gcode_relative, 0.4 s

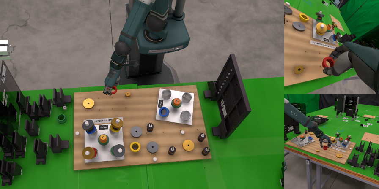R 396 -311 96, 1 -1 -100, 71 -70 2, 40, tips 15 18 125, 21 73 125, 4 73 125. Base. Camera 1157 -405 1448, -46 15 -88, 22 97 6

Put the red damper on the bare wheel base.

G91 G1 X38.2 Y60.5 Z14.0 A-0.5 B4.3 C14.2 S25.2
